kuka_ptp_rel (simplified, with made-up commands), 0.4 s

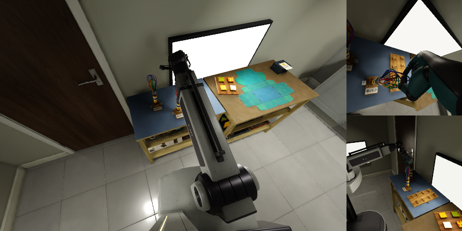R joints -12 102 50 -20 -78 28, 639 70 321, -14 -6 -99, 94 -33 -11, 0, tips 18 39 104, 20 52 102, 7 34 79, -8 30 71, -17 31 64. Torso joints 705. Base. Camera 24 166 892, 55 -4 -84, -8 -100 0

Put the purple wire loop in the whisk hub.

PTP_REL {A1 -0.02, A2 -0.63, A3 -0.8, A4 -0.19, A5 0.50, A6 0.47}
GRIP(0.4)
